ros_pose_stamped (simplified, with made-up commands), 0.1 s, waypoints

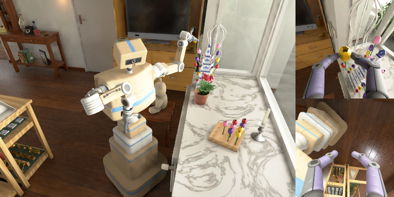R 245 -207 236, -15 -5 -99, 62 -78 -5, 36, tips 0 -27 146, 0 26 147. L -59 851 488, -16 88 -44, 98 21 5, 26, tips 0 22 145, 0 -20 146. Base. Camera 1056 -715 1110, -63 54 -56, 66 75 -2
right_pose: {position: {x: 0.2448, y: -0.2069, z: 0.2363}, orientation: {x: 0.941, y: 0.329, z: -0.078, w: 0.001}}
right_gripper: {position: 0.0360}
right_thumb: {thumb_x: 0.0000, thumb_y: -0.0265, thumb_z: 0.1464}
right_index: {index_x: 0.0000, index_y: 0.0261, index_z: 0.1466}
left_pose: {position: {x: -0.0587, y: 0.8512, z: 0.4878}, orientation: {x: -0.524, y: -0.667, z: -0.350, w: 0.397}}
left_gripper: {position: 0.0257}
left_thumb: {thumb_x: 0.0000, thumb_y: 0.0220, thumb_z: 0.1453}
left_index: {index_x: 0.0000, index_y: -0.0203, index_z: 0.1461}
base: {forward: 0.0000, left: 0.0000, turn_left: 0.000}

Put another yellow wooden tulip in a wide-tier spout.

right_pose: {position: {x: 0.2451, y: -0.2072, z: 0.2366}, orientation: {x: 0.941, y: 0.329, z: -0.076, w: 0.001}}
right_gripper: {position: 0.0358}
right_thumb: {thumb_x: 0.0000, thumb_y: -0.0280, thumb_z: 0.1463}
right_index: {index_x: 0.0000, index_y: 0.0260, index_z: 0.1467}
left_pose: {position: {x: -0.0919, y: 0.8836, z: 0.4247}, orientation: {x: -0.507, y: -0.718, z: -0.356, w: 0.317}}
left_gripper: {position: 0.0108}
left_thumb: {thumb_x: 0.0000, thumb_y: 0.0120, thumb_z: 0.1419}
left_index: {index_x: 0.0000, index_y: -0.0054, index_z: 0.1408}
